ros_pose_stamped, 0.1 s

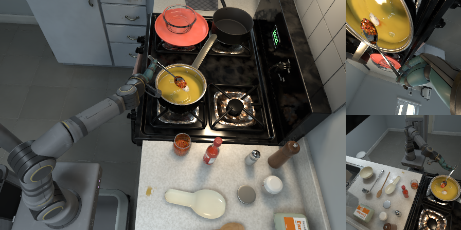R 396 472 1125, 43 87 25, -20 36 -91, 0, tips 13 34 104, 20 46 106, 6 45 105. Camera 439 -152 1833, 4 49 -87, 100 2 5
pose: {position: {x: 0.3956, y: 0.4723, z: 1.1246}, orientation: {x: -0.565, y: 0.242, z: -0.046, w: 0.788}}
gripper: {position: 0.0000}
thumb: {thumb_x: 0.0128, thumb_y: 0.0339, thumb_z: 0.1043}
index: {index_x: 0.0198, index_y: 0.0458, index_z: 0.1056}
middle: {middle_x: 0.0055, middle_y: 0.0450, middle_z: 0.1051}

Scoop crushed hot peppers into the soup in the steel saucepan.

pose: {position: {x: 0.4079, y: 0.4647, z: 1.1332}, orientation: {x: -0.508, y: 0.306, z: 0.006, w: 0.805}}
thumb: {thumb_x: 0.0121, thumb_y: 0.0410, thumb_z: 0.1018}
index: {index_x: 0.0188, index_y: 0.0396, index_z: 0.1032}
middle: {middle_x: 0.0053, middle_y: 0.0434, middle_z: 0.1038}
